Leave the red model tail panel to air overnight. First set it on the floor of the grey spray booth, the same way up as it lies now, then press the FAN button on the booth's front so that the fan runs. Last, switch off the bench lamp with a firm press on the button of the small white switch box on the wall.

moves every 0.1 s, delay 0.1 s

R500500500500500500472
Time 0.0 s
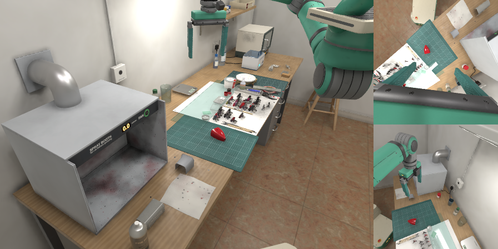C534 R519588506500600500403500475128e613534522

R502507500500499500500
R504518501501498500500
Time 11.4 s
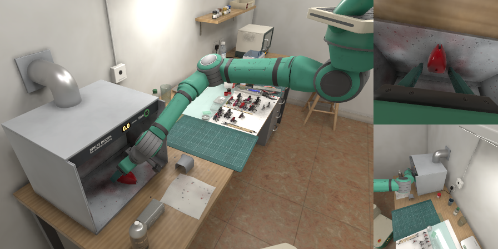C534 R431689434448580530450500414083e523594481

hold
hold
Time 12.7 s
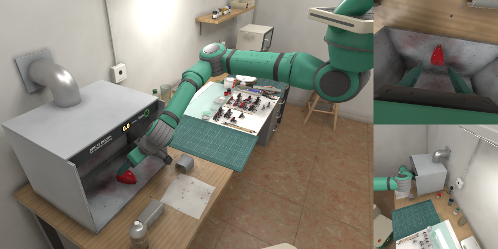C534 R445670430447579531450500414083e526582488

R533461506501500502500
R532460508e515477518
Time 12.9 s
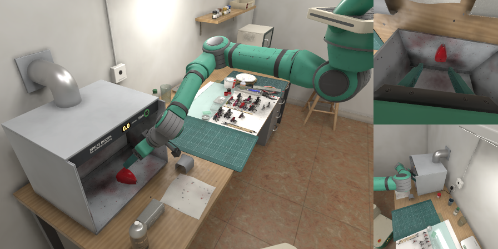C534 R452662431445578531450499413083e530576493

R529458509502501501500
R525456511502500501500
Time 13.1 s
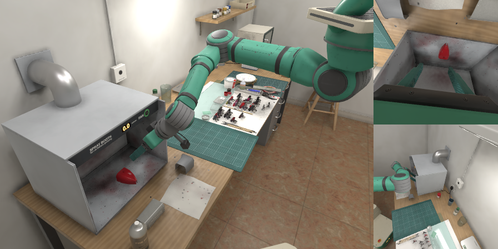C534 R458653433445577532450500414083e533571496

R521455512501500502500
R517456514
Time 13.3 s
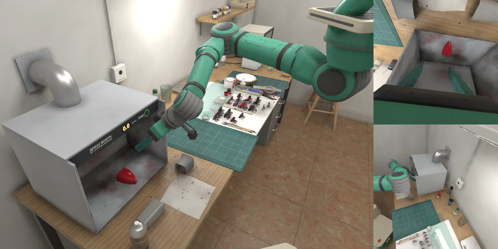C534 R463643436443576532450499413083e537564500

R514458515501501501500
R510464514e517477510
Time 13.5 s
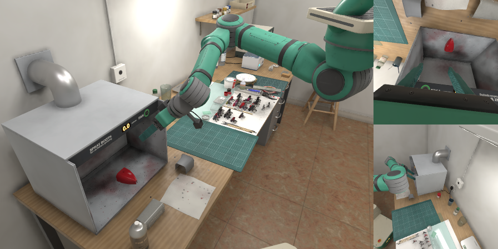C534 R466634439443575533450499414083e542557503

R507471511501500501500e514483508
R504479508e510487505
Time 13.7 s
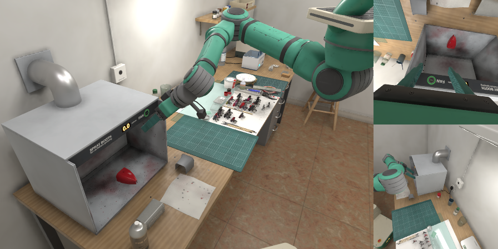C534 R468627441442575533450500414083e545553505

R503486505e506491503
R501493503
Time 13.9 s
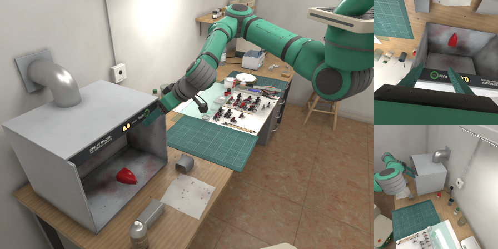C534 R468624442442574533450500414083e547551506

hold
hold
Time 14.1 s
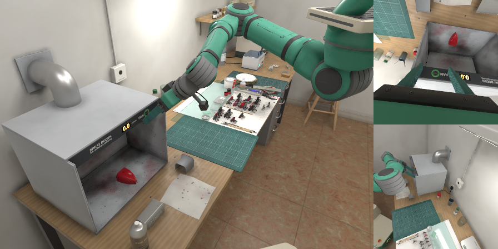C534 R468624443442574533450500414083e548551506

hold
hold
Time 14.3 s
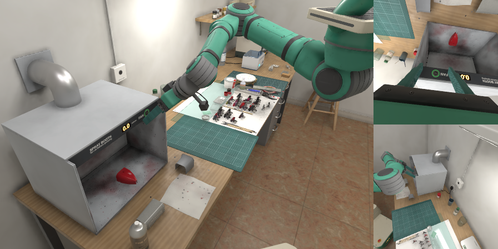C534 R468624443442574534449500414083e548551506

hold
R499500499
R498500498
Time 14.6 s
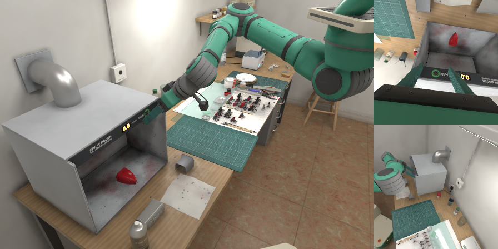C534 R468624443442574534449500414083e547551506

hold
hold
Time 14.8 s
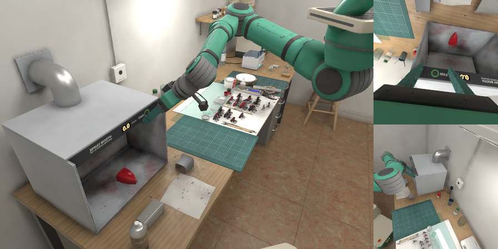C534 R468624442442574533450500414083e547551505

hold
R499500501500500500460
R497500502500500500460
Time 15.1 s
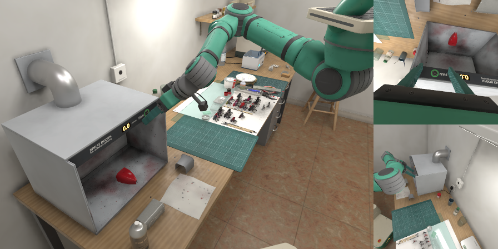C534 R468624442442574533450500414083e547551506

R495500503500500500460
R495501502500500500460
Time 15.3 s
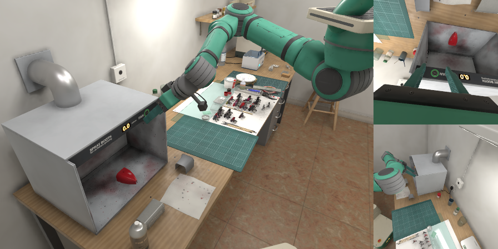C534 R467624443442574533450500414043e547551506

R495501502500500500460
R495500501500500500488
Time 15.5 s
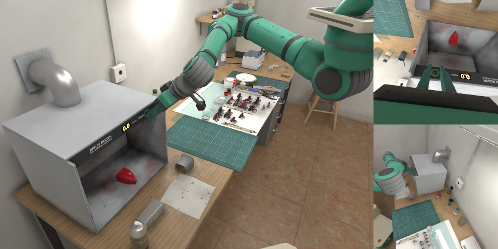C534 R466624444442574534450500414000e547551506

R495500500
R495500503
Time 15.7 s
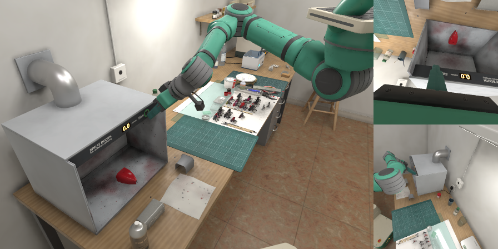C534 R465624443442574533450500414000e546551505

R495500505
R495500505
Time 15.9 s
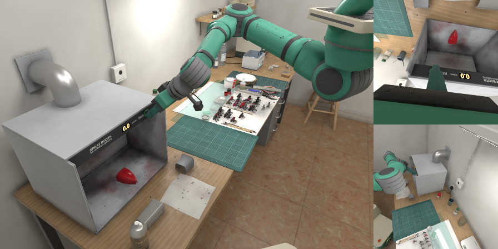C534 R464624444442574534450500414000e546551505

R494500505
R493500506
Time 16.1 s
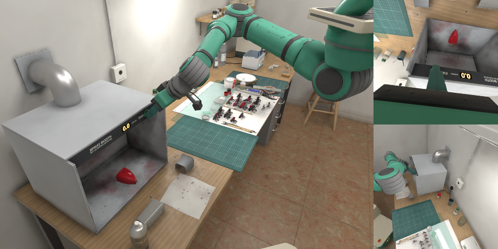C534 R463624444443575533450500413000e547551505

R500500501
hold
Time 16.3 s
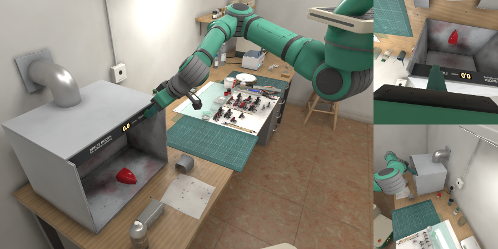C534 R463624444443575533450500413000e547551505

hold
hold
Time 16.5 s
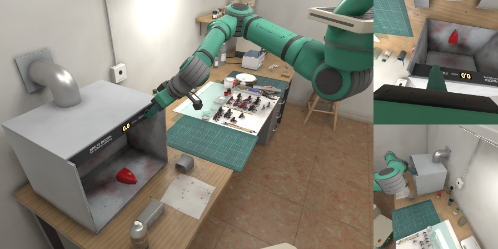C534 R464624444442575533450500414000e547551505

hold
hold
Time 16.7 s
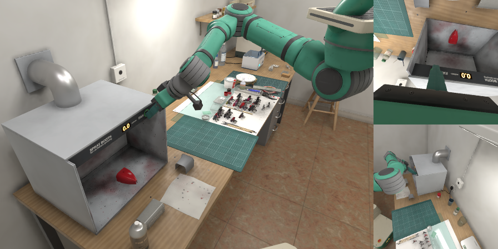C534 R464624444442575533450500414000e547551505

R504500499
R509500496
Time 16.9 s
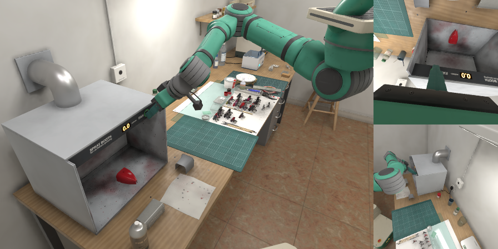C534 R464624444442575533450500414000e547551505

R513500492
R513500492
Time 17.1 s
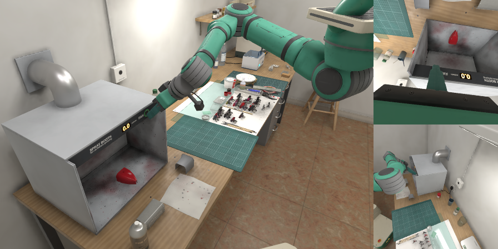C534 R466624443442574534450500414000e546551505

R508500495
R503500498
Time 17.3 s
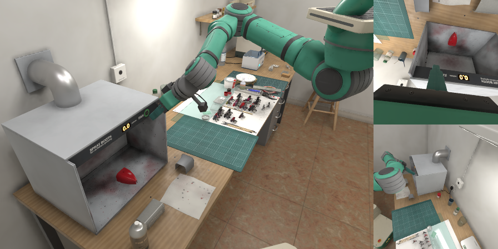C534 R469624441442574533450500414000e546551505

hold
hold
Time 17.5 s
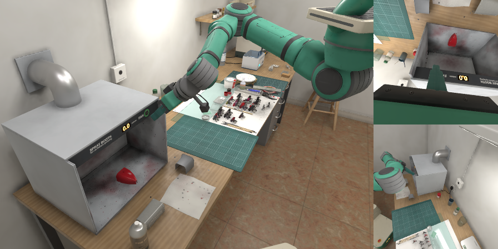C534 R469624441442574534449500414000e546551505

hold
hold
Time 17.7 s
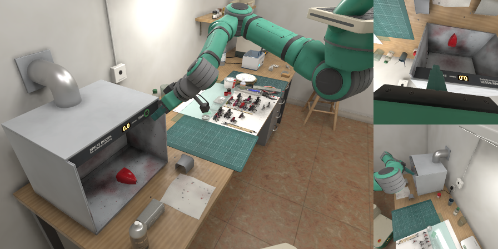C534 R469624441442574534449500414000e546551505

R504491505
R510482513
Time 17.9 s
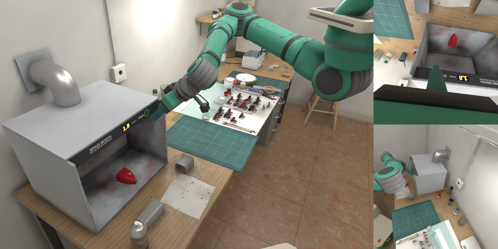C534 R469624441442574534449500414000e547550505

R517471523501500501500
R519464530
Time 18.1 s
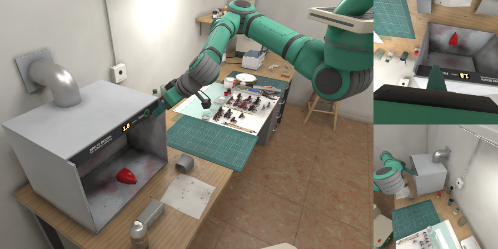C534 R471620444442574534449500414000e550548507

R514466538e550483522
R505473545
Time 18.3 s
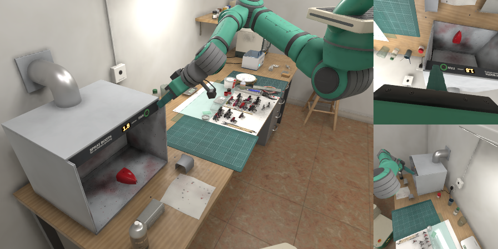C534 R476611451441573534450500413000e564541513

R493486550501501501500
R482497552
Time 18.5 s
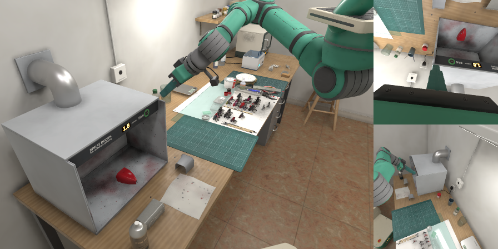C534 R476606461441574534450500414000e574541517

R474507550
R471511547500500501500
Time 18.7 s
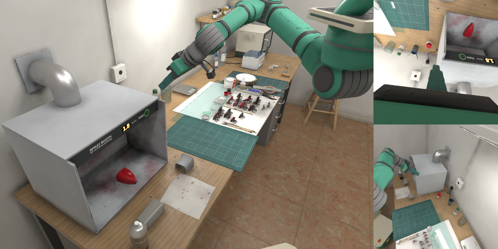C534 R471606473441573535449500414000e578543520

R469513545e506521508
R469514546501500501500
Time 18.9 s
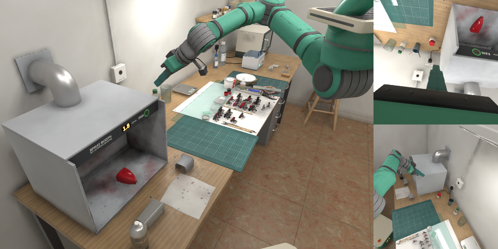C534 R465609483441573535449500414000e580547521

R469514544
R469514544
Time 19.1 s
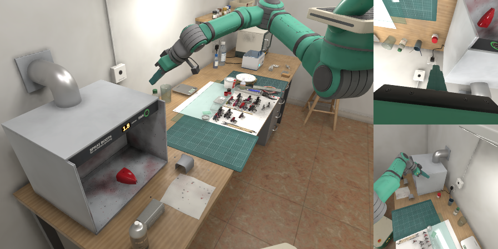C534 R458612493441573535449500414000e580550522

R469514545
R469514545501500502500
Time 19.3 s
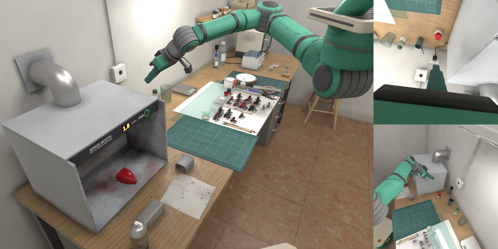C534 R452615503441572535449500414000e579553522

R469513544
R468514544
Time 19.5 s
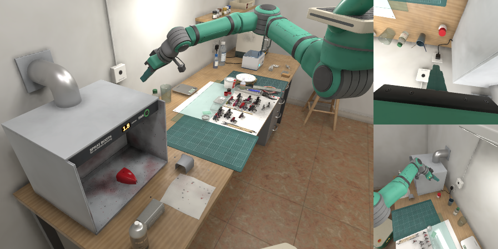C534 R445618512440572536449500414000e577557522

R467513543
R466513542e479519495
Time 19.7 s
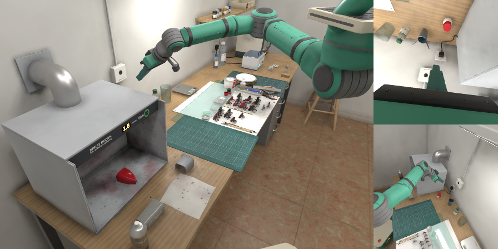C534 R438620522440572536449500414000e573559522

R465510538
R466509533501500501500
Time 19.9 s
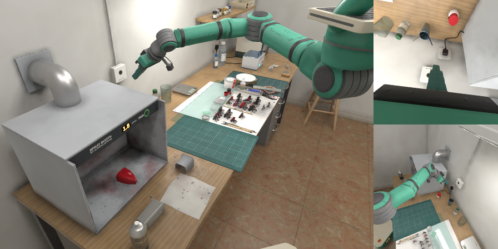C534 R431623531440572536449500414000e568563520

R470506526
R475506520
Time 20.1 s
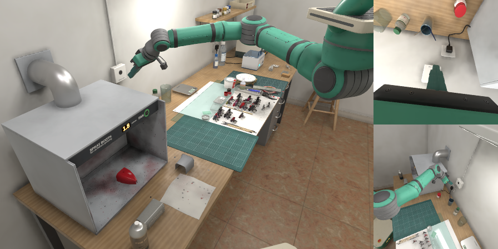C534 R424625538440571536449500414000e562565517

R482503513
R488502507
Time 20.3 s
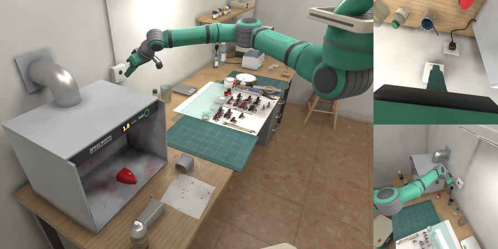C534 R419626542440571536449500414000e559567516

R494501503
hold
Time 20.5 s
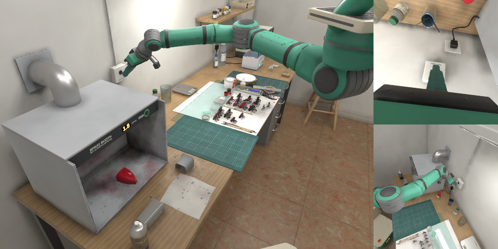C534 R417626543439571536449500414000e557567515

hold
R500500500
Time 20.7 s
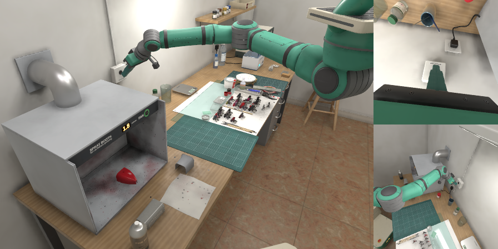C534 R417626543439571536449500414000e557567515

hold
hold
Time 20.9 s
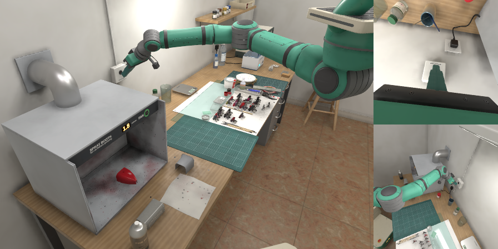C534 R417626544439571536449500414000e557567515

hold
R501500501
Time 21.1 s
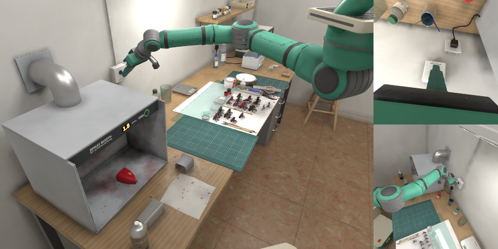C534 R417626544439571536449500414000e557567515

hold
hold
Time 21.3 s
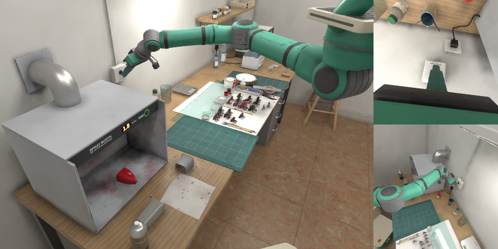C534 R417626544439571536449500414000e557567515

R500499499
hold
